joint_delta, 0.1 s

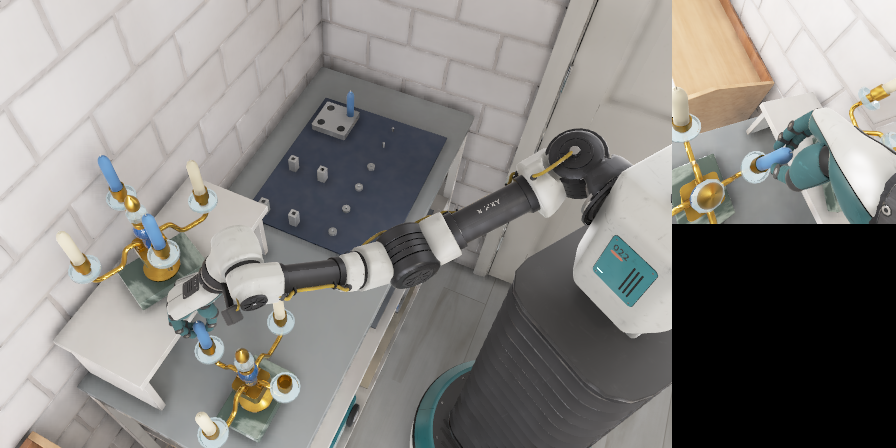R joints 60 11 54 1 -79 14, 685 -363 276, -1 5 -100, 94 -35 -3, 14, tips 15 31 125, 24 61 125, 6 60 125, -11 43 56, -22 42 51. Torso joints 458. Base. Camera 701 174 1272, -29 -50 -82, -86 51 -1

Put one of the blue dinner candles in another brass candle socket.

R500500498500501500497t500500500i500500500m500500500r500500500l500500500 B500500500
